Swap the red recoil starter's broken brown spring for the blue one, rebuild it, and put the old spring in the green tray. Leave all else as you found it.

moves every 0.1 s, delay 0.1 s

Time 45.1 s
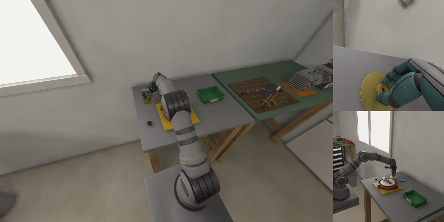C549 R467640404500600500416500555021t513522604i518555605m503555605e509571320

R509443494500509500500t500488500i500513500m500513500
R518438489500512500500i500511500
R529439483500513500500
R541449476500513500500t500498500
R550461470499513500500
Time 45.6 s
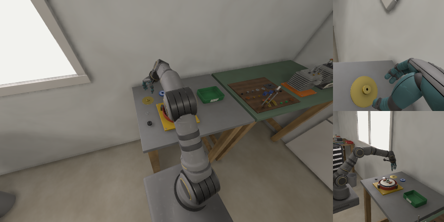C549 R476617399500600501426500567045t513510604i518568606m503568605e513559308

R557475465499513500500
R561486463499513500500
R563495462500513500500
R563500462499513500500
R561504463499513500500
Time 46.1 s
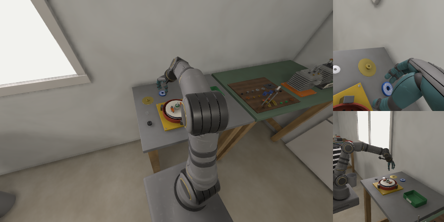C549 R500610384500600501440499580046t513510604i518568606m503568605e524548289

R556508466499512500500
R542515475
R525522485499505499500
R511527494
R504529499
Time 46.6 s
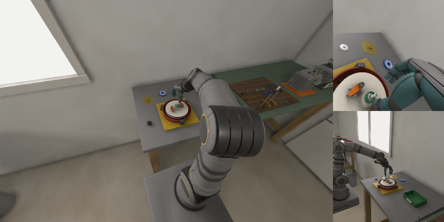C549 R516617375500600500450500586046t513510604i518568606m503568605e529546279

R501530500
R501530500
R500529500
R500526501
R500518501
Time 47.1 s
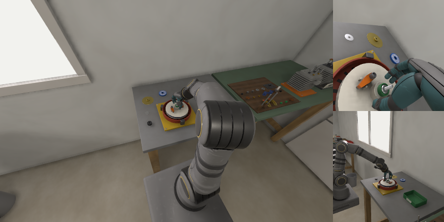C549 R516629374500600500450500586046t513510604i518568606m503568605e527547284

hold
hold
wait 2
Rt500506500i500495500m500495500
hold
Ri500495500m500495500
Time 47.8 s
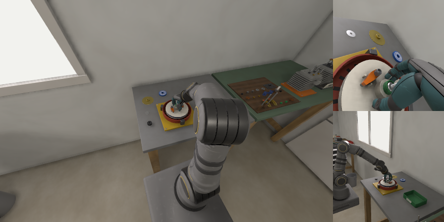C549 R516631375500600500450500586041t513513604i518566606m503566605e527547285

Rt500504500i500494500m500495500
Rt500504500i500494500m500495500
Rt500504500i500494500m500495500
Rt500504500i500494500m500495500
Rt500505499i500496499m500499500
